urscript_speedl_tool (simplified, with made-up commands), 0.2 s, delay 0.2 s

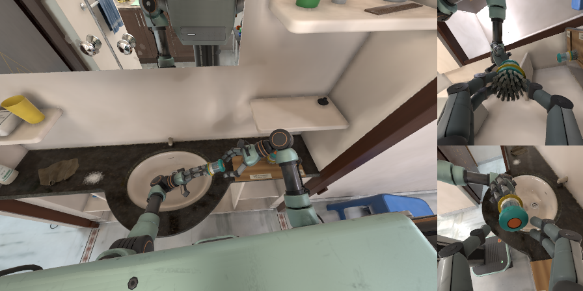R 34 562 294, -76 64 -9, 2 16 99, 67, tips 0 -42 146, 12 41 147, -12 42 147. L -52 596 292, 92 -37 14, 28 86 43, 39, tips 0 28 145, 12 -28 146, -12 -28 146. Base. Camera 1604, 0 82 58, 100 0 0

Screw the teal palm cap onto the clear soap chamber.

right: speedl(in_tool([-0.004, 0.010, 0.011, -0.24, 0.27, -1.15]), a=5)
right: rq_move(121)
right: set_thumb([0.000, 0.000, 0.000])
right: set_index([0.000, 0.000, 0.000])
right: set_middle([0.000, 0.000, 0.000])
left: speedl(in_tool([0.002, 0.003, 0.002, -0.03, -0.03, -1.91]), a=5)
left: rq_move(207)
left: set_thumb([0.000, 0.000, 0.000])
left: set_index([0.000, 0.000, 0.000])
left: set_middle([0.000, 0.000, 0.000])
set_base([0.000, 0.000, 0.00])
